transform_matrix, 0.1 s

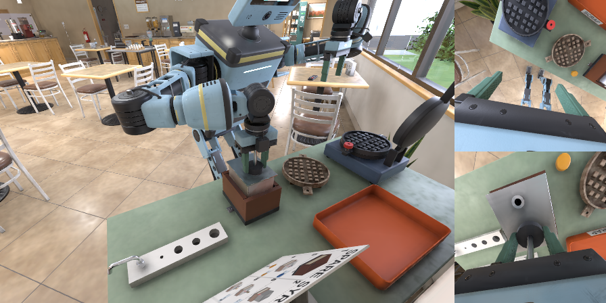R 429 -303 175, 0 0 -100, 34 94 0, 50. L 399 166 358, 0 1 -100, 0 -100 -1, 110. Base. Camera 759 -692 555, -64 54 -54, 66 75 -3
right matrix: -0.942 0.335 -0.001 0.429 0.335 0.942 0.002 -0.303 0.002 0.002 -1.000 0.175; gripper: 0.050
left matrix: 1.000 0.000 0.002 0.399 0.000 -1.000 0.007 0.166 0.002 -0.007 -1.000 0.358; gripper: 0.110
base: 0.000 0.000 0.000

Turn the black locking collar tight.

right matrix: -0.890 0.455 -0.001 0.429 0.455 0.890 0.002 -0.303 0.002 0.002 -1.000 0.175; gripper: 0.041
left matrix: 1.000 0.000 0.001 0.399 0.000 -1.000 0.007 0.166 0.001 -0.007 -1.000 0.358
